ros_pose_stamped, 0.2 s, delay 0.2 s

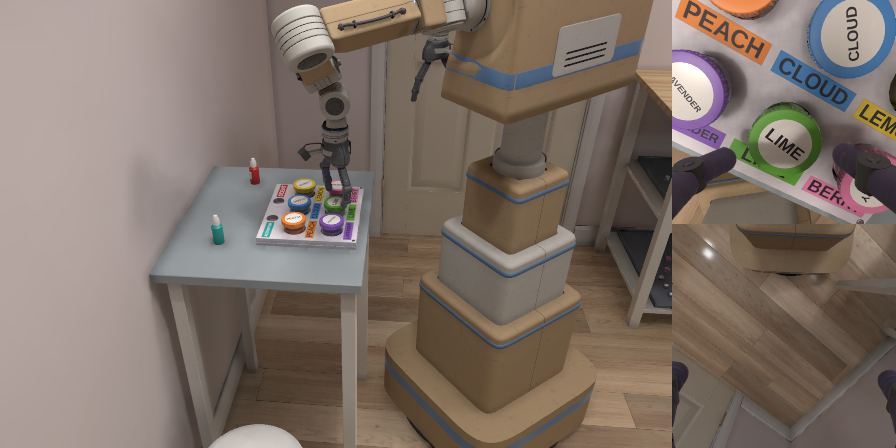R 360 -23 938, -2 0 -100, 0 100 0, 126, tips 0 -74 146, 0 74 147. L 153 443 846, 1 0 -100, 99 -12 1, 64, tips 0 40 141, 0 -40 142. Base. Camera -885 1088 1559, 71 -44 -54, -54 -84 -2
right_pose: {position: {x: 0.3595, y: -0.0226, z: 0.9377}, orientation: {x: 0.000, y: -1.000, z: -0.001, w: 0.010}}
right_gripper: {position: 0.1261}
right_thumb: {thumb_x: 0.0000, thumb_y: -0.0744, thumb_z: 0.1461}
right_index: {index_x: 0.0000, index_y: 0.0737, index_z: 0.1467}
left_pose: {position: {x: 0.1534, y: 0.4429, z: 0.8461}, orientation: {x: 0.750, y: 0.662, z: 0.002, w: 0.003}}
left_gripper: {position: 0.0635}
left_thumb: {thumb_x: 0.0000, thumb_y: 0.0404, thumb_z: 0.1411}
left_index: {index_x: 0.0000, index_y: -0.0397, index_z: 0.1416}
base: {forward: 0.0000, left: 0.0000, turn_left: 0.000}

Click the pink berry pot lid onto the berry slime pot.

right_pose: {position: {x: 0.3596, y: -0.0224, z: 0.9377}, orientation: {x: 0.000, y: -1.000, z: -0.001, w: 0.010}}
right_index: {index_x: 0.0000, index_y: 0.0736, index_z: 0.1468}
left_pose: {position: {x: 0.1579, y: 0.4391, z: 0.8505}, orientation: {x: 0.750, y: 0.661, z: 0.002, w: 0.002}}
left_gripper: {position: 0.0404}
left_thumb: {thumb_x: 0.0000, thumb_y: 0.0289, thumb_z: 0.1305}
left_index: {index_x: 0.0000, index_y: -0.0277, index_z: 0.1305}
